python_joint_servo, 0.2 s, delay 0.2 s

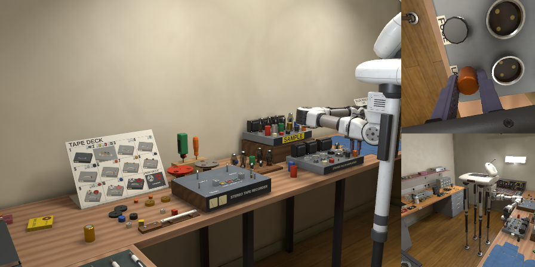R joints -9 94 90 113 -94 -88 165, 547 -335 75, 0 0 -100, 100 2 0, 26. Torso joints 603. Base. Camera -560 1444 610, 81 -55 -21, -57 -82 -3
arm.servo_j([-0.160, 1.642, 1.579, 1.977, -1.634, -1.536, 2.878])
arm.gripper.move(0.026)
torso.move(0.603)
base.move(0.000, 0.000, 0.000)

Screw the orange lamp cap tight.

arm.servo_j([-0.161, 1.642, 1.579, 1.976, -1.634, -1.536, 2.876])
arm.gripper.move(0.041)
